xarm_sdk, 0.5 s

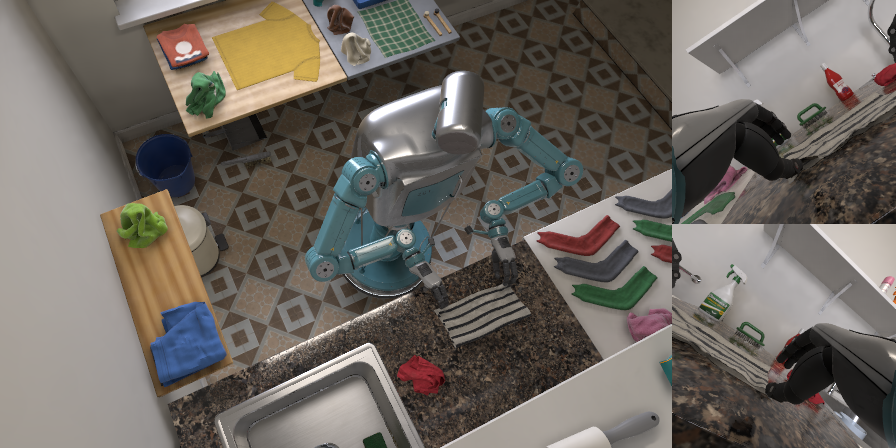R 448 -120 959, 71 11 -69, 70 -6 71, 36, tips 15 21 124, 21 72 126, 4 72 125. L 466 103 958, 69 -22 -69, -70 4 -72, 36, tips 16 -21 124, 21 -72 125, 4 -73 125. Base. Camera 683 -643 2539, -35 19 -92, 41 91 3
right.set_servo_cartesian([448.1, -120.4, 959.3, 134.3, -7.1, 92.3])
right.set_gripper_position(318)
right.move_thumb(15.3, 21.3, 124.2)
right.move_index(20.6, 72.2, 125.6)
right.move_middle(4.1, 72.3, 125.1)
left.set_servo_cartesian([466.2, 103.0, 958.4, -133.9, -7.2, -101.1])
left.set_gripper_position(321)
left.move_thumb(15.5, -21.1, 124.1)
left.move_index(21.3, -72.1, 125.2)
left.move_middle(4.2, -72.7, 125.0)
base.move(0.0, 0.0, 0.0)

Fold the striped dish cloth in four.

right.set_servo_cartesian([442.8, -119.8, 1000.9, 149.6, -7.1, 92.4])
right.set_gripper_position(317)
right.move_thumb(15.2, 21.1, 124.3)
right.move_index(20.5, 72.9, 125.2)
right.move_middle(4.1, 72.2, 125.1)
left.set_servo_cartesian([459.3, 102.4, 1000.7, -149.7, -6.9, -101.1])
left.set_gripper_position(319)
left.move_thumb(15.5, -20.8, 124.2)
left.move_index(21.4, -72.5, 125.3)
left.move_middle(4.3, -72.5, 125.0)
base.move(0.0, -0.1, 0.0)
